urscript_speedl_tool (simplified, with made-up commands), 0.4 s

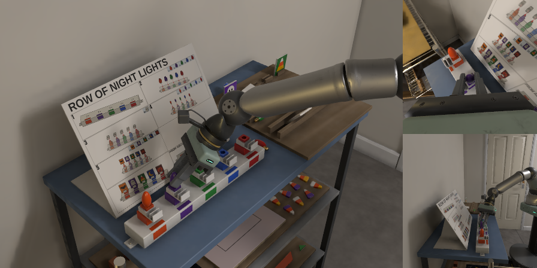R -65 740 802, -62 76 -18, -27 0 96, 21. Base. Camera 1703, 0 61 80, 100 0 0

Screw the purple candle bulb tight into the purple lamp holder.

speedl(in_tool([0.000, 0.000, 0.002, -0.80, 0.00, 0.97]), a=5)
rq_move(216)
set_base([0.000, 0.000, 0.000])
